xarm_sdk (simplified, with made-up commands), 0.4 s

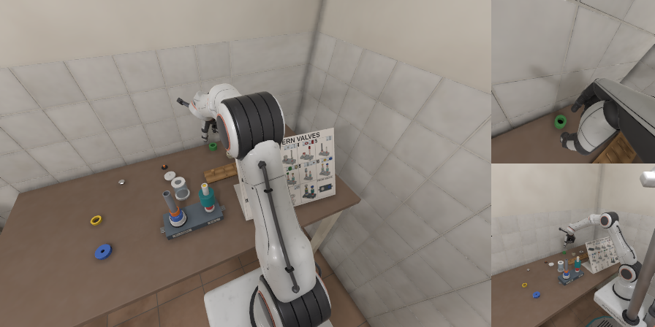R 816 -31 135, 21 20 -96, 64 -77 -2, 35, tips 21 27 176, 22 105 178, 9 62 105, -14 57 94, -30 55 85. Base. Camera 17 124 737, 64 -28 -71, -40 -92 0
arm.set_servo_cartesian([816.2, -30.6, 135.1, -178.8, -17.1, 39.2])
arm.set_gripper_position(219)
arm.move_thumb(21.1, 27.3, 176.3)
arm.move_index(21.7, 105.3, 177.6)
arm.move_middle(9.0, 62.1, 105.2)
arm.move_ring(-13.8, 57.3, 93.7)
arm.move_little(-30.4, 55.3, 84.7)
base.move(0.0, 0.0, 0.0)

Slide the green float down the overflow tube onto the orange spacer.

arm.set_servo_cartesian([855.4, -43.5, 75.6, -179.7, -20.0, 29.9])
arm.set_gripper_position(220)
arm.move_thumb(20.8, 27.0, 176.2)
arm.move_index(21.6, 105.5, 177.6)
arm.move_middle(8.9, 62.1, 105.4)
arm.move_ring(-14.0, 57.2, 93.6)
arm.move_little(-30.2, 55.3, 84.9)
